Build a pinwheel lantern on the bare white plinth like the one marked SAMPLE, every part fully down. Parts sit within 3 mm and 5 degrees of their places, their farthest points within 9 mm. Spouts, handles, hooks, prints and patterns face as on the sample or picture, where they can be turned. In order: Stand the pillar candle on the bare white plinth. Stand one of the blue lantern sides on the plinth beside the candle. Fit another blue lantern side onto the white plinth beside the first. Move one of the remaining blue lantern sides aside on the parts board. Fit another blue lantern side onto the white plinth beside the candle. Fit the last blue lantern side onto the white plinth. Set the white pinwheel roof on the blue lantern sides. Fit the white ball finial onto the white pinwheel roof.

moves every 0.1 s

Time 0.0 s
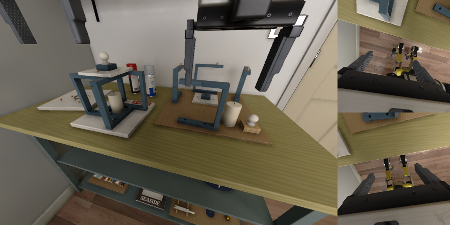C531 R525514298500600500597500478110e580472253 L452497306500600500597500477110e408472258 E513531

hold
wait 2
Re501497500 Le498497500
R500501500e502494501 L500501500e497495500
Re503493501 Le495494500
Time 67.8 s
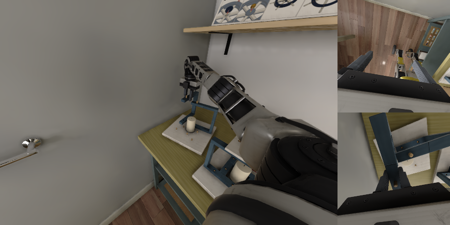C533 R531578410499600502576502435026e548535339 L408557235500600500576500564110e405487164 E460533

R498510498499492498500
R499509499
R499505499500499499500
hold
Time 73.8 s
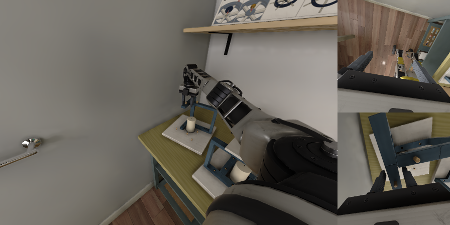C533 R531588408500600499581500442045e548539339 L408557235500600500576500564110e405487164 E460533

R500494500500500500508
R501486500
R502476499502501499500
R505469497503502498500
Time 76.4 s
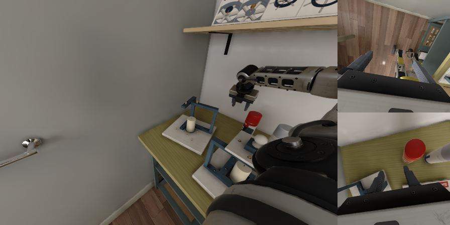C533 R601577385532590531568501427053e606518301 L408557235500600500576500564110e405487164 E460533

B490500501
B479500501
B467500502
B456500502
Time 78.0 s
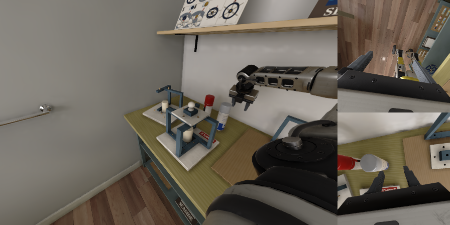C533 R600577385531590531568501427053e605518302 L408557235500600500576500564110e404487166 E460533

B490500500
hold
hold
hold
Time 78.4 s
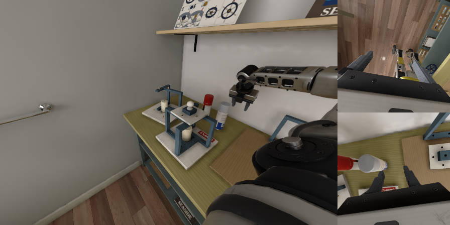C533 R600577385532590531568501427053e606518301 L408557235500600500576500564110e405487164 E460533

hold
hold
R505502498501500499490
R511504497502501498500
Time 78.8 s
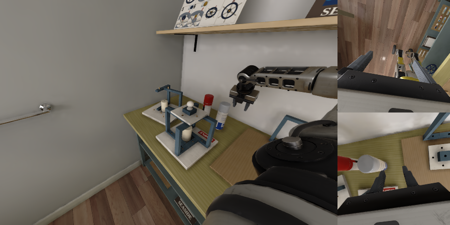C533 R602578385533589531568501427043e606517300 L408557235500600500576500564110e405487164 E460533

R523507493503502496500
R532510490504502495500
R540513487505503495500
R545515486505503495500
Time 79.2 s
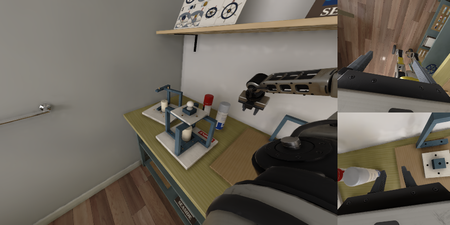C533 R616583380540585535565501424043e608513295 L408557235500600500576500564110e405487164 E460533

R547515486504503494500
R547515485504504494500e504498489
R547516485504504494500
R547515485504504494500
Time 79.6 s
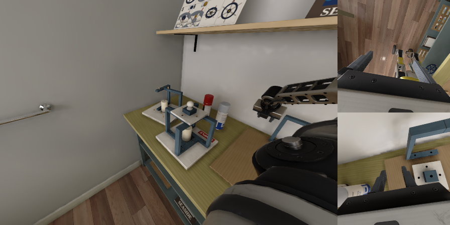C533 R637590374549578538561500421043e609512290 L408557235500600500576500564110e405487164 E460533

R545514487504503494500
R541513489504503494500
R534512493504502495500
R527510497503501496500
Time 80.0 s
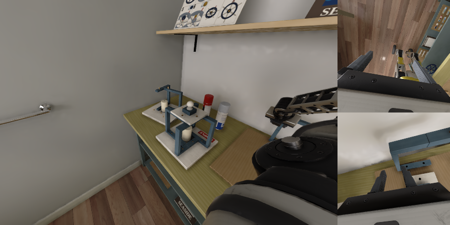C533 R653595370556572541558500419043e609513290 L408557235500600500576500564110e405487164 E460533

R518508500
R510506502501501499500
hold
hold
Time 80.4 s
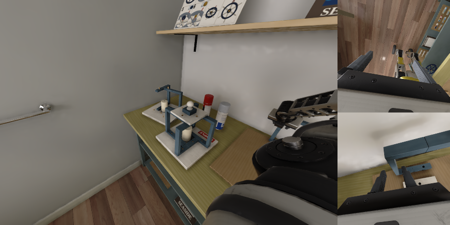C533 R657597371558571541558501418043e609515292 L408557235500600500576500564110e405487164 E460533

hold
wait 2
R503503501
R506507503499500499500
R510512506
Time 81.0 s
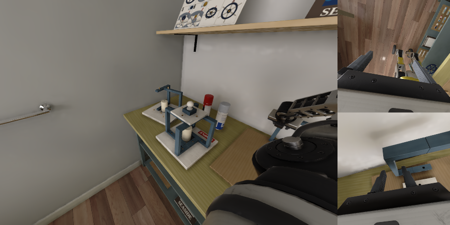C533 R658599372558571540558499418043e609516294 L408557235500600500576500564110e405487165 E460533

R512515508500501500500
R513516509500501500500
R511514508
R508510506
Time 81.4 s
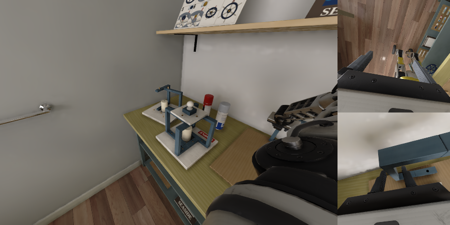C533 R664605375558571540557499418043e607522301 L408557235500600500576500564110e405487164 E460533

R505506504
hold
hold
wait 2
R501500500
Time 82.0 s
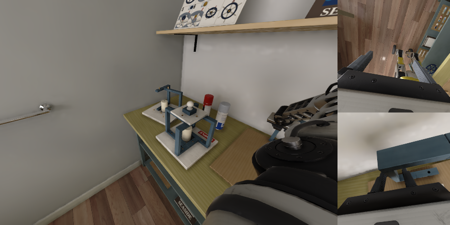C533 R664606376558571540557499418043e606524303 L408557235500600500576500564110e405487164 E460533

hold
R500500500
hold
R500500500500500500460
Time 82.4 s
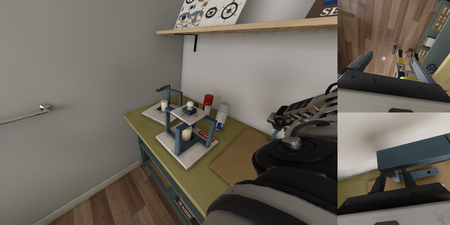C533 R665606376558571540557499418040e606524303 L408557235500600500576500564110e405487164 E460533

R500500500500500500460
R500500500500500500475
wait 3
R500495500
R498488499e505495490
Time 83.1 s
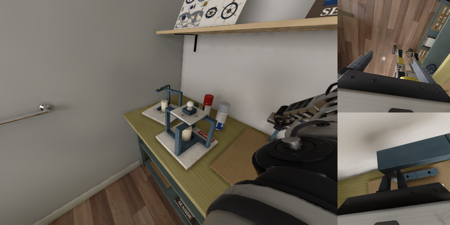C533 R664606376558571540557500418016e606523302 L408557235500600500576500564110e405487164 E460533

R491480496
R481476493500499500500
R469477488
R458482485500499500500
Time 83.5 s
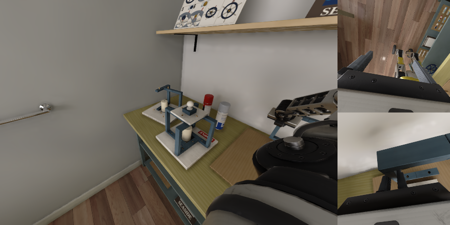C533 R657597373558571540557499418016e609516294 L408557235500600500576500564110e405487164 E460533

R453486484500499500500e505484476
R452490483500499500500
R452495482
R451500482500499501500
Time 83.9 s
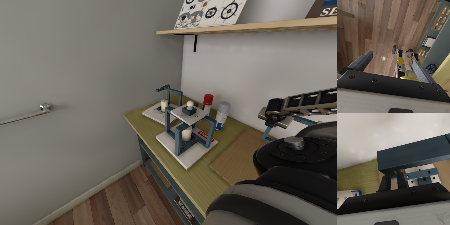C533 R639592366558570541559500419016e610510285 L408557235500600500576500564110e405487165 E460533

R451505482500498501500
R452509482e501504500
R455513483500498500500e501508505
R458515485e500509510
